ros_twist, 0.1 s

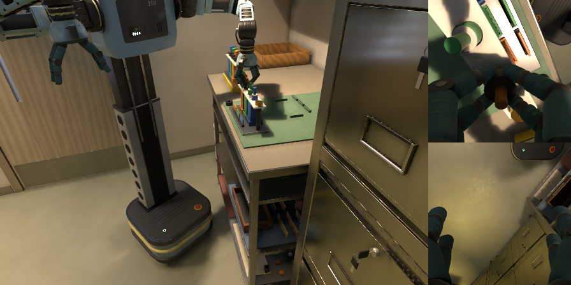R 303 -329 1209, 0 0 -100, 0 100 0, 112, tips 19 -66 131, 19 66 131, -19 66 131, -19 -66 131. L 360 304 1012, 0 0 -100, -91 -41 0, 7, tips 19 12 129, 19 -11 129, -19 -14 130, -19 14 130. Base. Camera 1089 -548 1402, -64 56 -52, 68 73 -6

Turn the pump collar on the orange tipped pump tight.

right_twist: {linear: {x: 0.000, y: 0.000, z: 0.000}, angular: {x: 0.00, y: 0.00, z: 0.00}}
right_gripper: {position: 0.112}
right_thumb: {thumb_x: 0.000, thumb_y: 0.000, thumb_z: 0.000}
right_index: {index_x: 0.000, index_y: 0.000, index_z: 0.000}
right_middle: {middle_x: 0.000, middle_y: 0.000, middle_z: 0.000}
right_ring: {ring_x: 0.000, ring_y: 0.000, ring_z: 0.000}
left_twist: {linear: {x: 0.000, y: 0.000, z: 0.000}, angular: {x: 0.00, y: 0.00, z: -2.13}}
left_gripper: {position: 0.000}
left_thumb: {thumb_x: 0.000, thumb_y: 0.000, thumb_z: 0.000}
left_index: {index_x: 0.000, index_y: 0.000, index_z: 0.000}
left_middle: {middle_x: 0.000, middle_y: 0.000, middle_z: 0.000}
left_ring: {ring_x: 0.000, ring_y: 0.000, ring_z: 0.000}
cmd_vel: {linear: {x: 0.000, y: 0.000}, angular: {z: 0.00}}
